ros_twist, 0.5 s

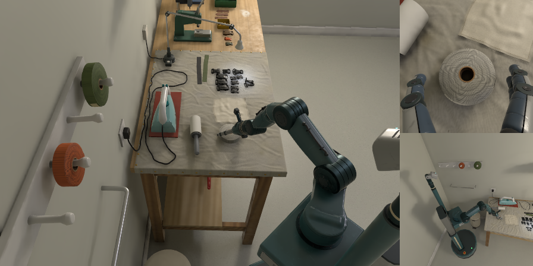R 619 -216 52, 65 -17 -74, -26 -97 0, 106, tips 0 -66 120, 10 66 121, -10 66 121. Camera -13 608 1217, 47 -46 -76, -69 -72 1

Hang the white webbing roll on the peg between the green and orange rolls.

twist: {linear: {x: 0.011, y: -0.004, z: -0.054}, angular: {x: 0.00, y: 0.00, z: 0.00}}
gripper: {position: 0.106}
thumb: {thumb_x: 0.000, thumb_y: 0.000, thumb_z: 0.000}
index: {index_x: 0.000, index_y: 0.000, index_z: 0.000}
middle: {middle_x: 0.000, middle_y: 0.000, middle_z: 0.000}
